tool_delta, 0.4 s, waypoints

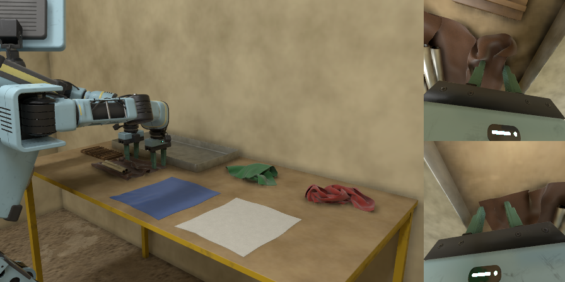R -226 548 1657, 1 100 0, -65 0 -76, 43. L -363 546 1755, -1 100 -2, 65 2 76, 40. Base. Camera 1366, 0 26 97, 100 -1 0

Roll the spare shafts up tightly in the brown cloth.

R500500507500500500497 L500500507
